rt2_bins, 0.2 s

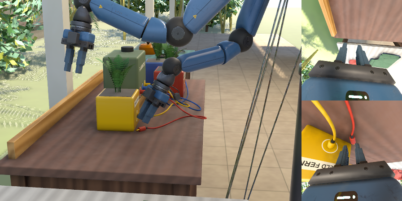R 486 160 873, 41 31 -86, -82 55 -19, 24. L 632 415 1102, 9 28 -96, -99 -2 -10, 30. Base. Camera -81 1604 1361, 34 -90 -26, -94 -35 -1

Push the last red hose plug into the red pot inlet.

0 127 128 112 127 129 127 190 128 128 128 128 128 128 172 128 128 128
